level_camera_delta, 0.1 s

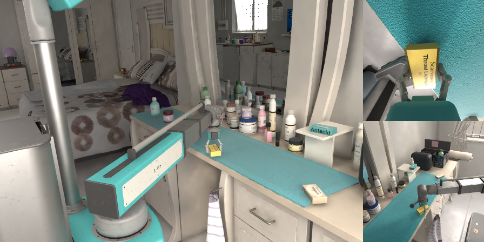R 121 594 1454, 0 100 0, 99 0 12, 49. Camera 625, -2 29 96, 100 6 0

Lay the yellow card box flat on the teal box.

R500472500500500500497
